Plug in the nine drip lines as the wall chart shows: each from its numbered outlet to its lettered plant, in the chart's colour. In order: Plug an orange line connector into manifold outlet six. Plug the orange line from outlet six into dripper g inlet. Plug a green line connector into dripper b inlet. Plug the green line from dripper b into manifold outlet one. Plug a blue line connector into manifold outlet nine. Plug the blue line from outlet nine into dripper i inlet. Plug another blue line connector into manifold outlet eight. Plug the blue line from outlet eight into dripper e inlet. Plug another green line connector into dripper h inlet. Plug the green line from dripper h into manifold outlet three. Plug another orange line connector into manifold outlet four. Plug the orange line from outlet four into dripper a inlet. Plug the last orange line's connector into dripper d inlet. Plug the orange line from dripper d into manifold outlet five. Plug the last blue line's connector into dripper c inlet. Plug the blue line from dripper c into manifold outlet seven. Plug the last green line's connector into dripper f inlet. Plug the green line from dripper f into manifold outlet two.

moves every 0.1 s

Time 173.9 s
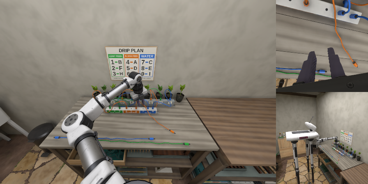C534 R508620372521598501586481548024e439586306 E500534

R569510467471487486500e528508523
R568511468471487487500e526509519
R565514470473488488500e526523516
R563523472475489489500
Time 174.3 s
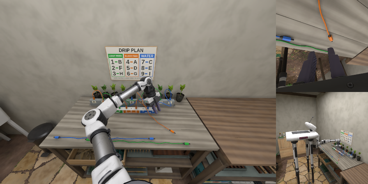C534 R538624359542585468571490569024e451592315 E500534

R549535478479490491500
R528545487486493493500
R511545495493496495500
R503535499e502519495
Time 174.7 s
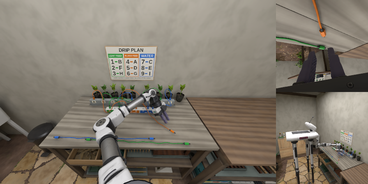C534 R552641352555571455563500578024e457609315 E500534

R500521500
R500509500
R500502500500500500500
hold
